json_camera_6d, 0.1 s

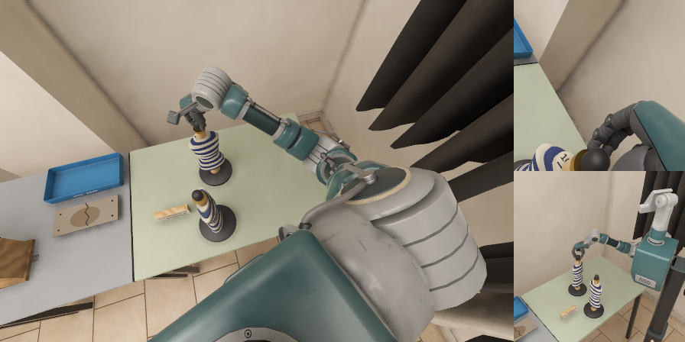R -186 -148 660, -1 45 89, -72 -62 30, 19, tips 14 30 124, 24 65 125, 6 63 124, -9 40 60, -21 40 55. Base. Head -34 63. Camera 853, 0 -45 -89
{"arm": {"position": [-0.186, -0.148, 0.660], "rotation": [-0.691, 0.644, -0.329, -0.723, -0.620, 0.304], "gripper": 0.019, "thumb": [0.014, 0.030, 0.124], "index": [0.024, 0.065, 0.125], "middle": [0.006, 0.063, 0.124], "ring": [-0.009, 0.040, 0.060], "little": [-0.021, 0.040, 0.055]}, "base": [0.000, 0.000, 0.000], "head": [-0.601, 1.101]}

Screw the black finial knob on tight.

{"arm": {"position": [-0.188, -0.148, 0.659], "rotation": [-0.957, 0.253, -0.141, -0.289, -0.860, 0.420], "gripper": 0.004, "thumb": [0.017, 0.040, 0.122], "index": [0.023, 0.060, 0.124], "middle": [0.006, 0.059, 0.123], "ring": [-0.010, 0.040, 0.057], "little": [-0.021, 0.040, 0.053]}, "base": [0.000, 0.000, 0.000], "head": [-0.601, 1.100]}
